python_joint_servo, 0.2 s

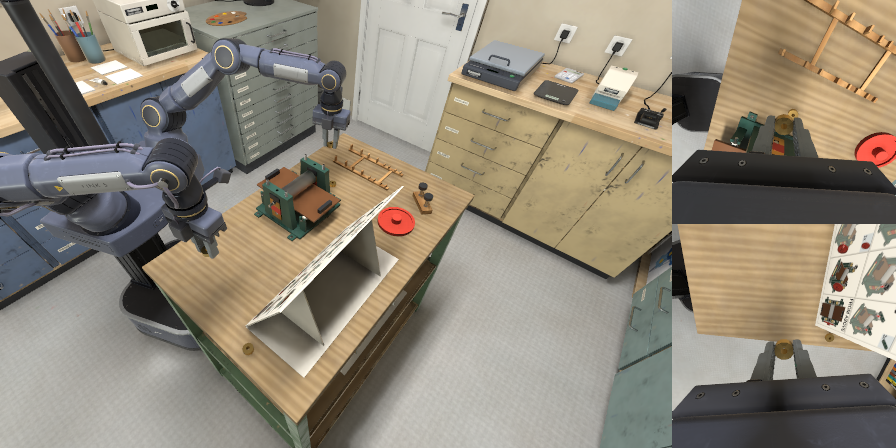R joints 27 38 54 65 -48 97 -60, 541 -277 214, 0 0 -100, 98 -18 0, 23. L joints 0 51 -3 40 -18 88 86, 637 286 147, 0 0 -100, 100 -3 0, 23. Torso joints 482. Base. Camera 914 -609 777, -18 65 -74, 95 30 4
right.servo_j([0.463, 0.663, 0.939, 1.139, -0.846, 1.691, -1.052])
right.gripper.move(0.023)
left.servo_j([0.006, 0.889, -0.053, 0.705, -0.312, 1.535, 1.509])
left.gripper.move(0.023)
torso.move(0.482)
base.move(0.000, 0.000, 0.000)

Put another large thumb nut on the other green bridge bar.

right.servo_j([0.353, 0.712, 0.936, 1.139, -0.870, 1.685, -1.092])
right.gripper.move(0.013)
left.servo_j([-0.089, 0.927, -0.081, 0.609, -0.289, 1.619, 1.728])
left.gripper.move(0.013)
